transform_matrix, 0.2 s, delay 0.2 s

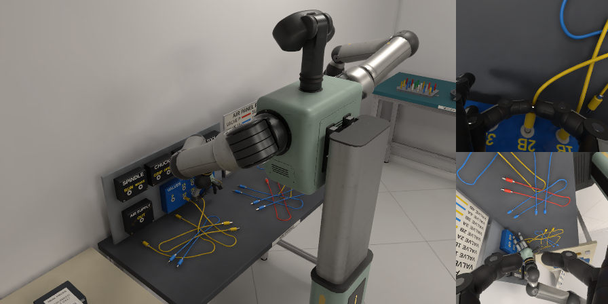R 347 -493 346, 18 55 -82, -95 32 0, 20, tips 0 -20 129, 23 99 132, 0 18 131, -23 103 129. L 577 -44 52, 24 0 -97, -14 99 -4, 1, tips 0 11 129, 23 -77 145, 0 -7 131, -23 -78 145. Base. Camera -527 971 1077, 60 -65 -47, -74 -67 -2
right matrix: -0.260 -0.949 0.179 0.347 -0.776 0.315 0.546 -0.493 -0.575 0.003 -0.818 0.346; gripper: 0.020; thumb: 0.000 -0.020 0.129; index: 0.023 0.099 0.132; middle: 0.000 0.018 0.131; ring: -0.023 0.103 0.129
left matrix: -0.959 -0.144 0.243 0.577 -0.149 0.989 -0.002 -0.044 -0.240 -0.038 -0.970 0.052; gripper: 0.001; thumb: 0.000 0.011 0.129; index: 0.023 -0.077 0.145; middle: 0.000 -0.007 0.131; ring: -0.023 -0.078 0.145
base: 0.000 0.000 0.000

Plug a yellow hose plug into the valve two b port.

right matrix: -0.260 -0.949 0.178 0.347 -0.776 0.315 0.546 -0.493 -0.575 0.004 -0.818 0.346; thumb: 0.000 -0.020 0.128; index: 0.023 0.104 0.128; middle: 0.000 0.019 0.131
left matrix: -0.958 -0.145 0.246 0.581 -0.150 0.989 0.002 -0.043 -0.244 -0.035 -0.969 0.056; gripper: 0.000; thumb: 0.000 0.002 0.123; index: 0.023 -0.078 0.145; middle: 0.000 0.008 0.120; ring: -0.023 -0.077 0.145
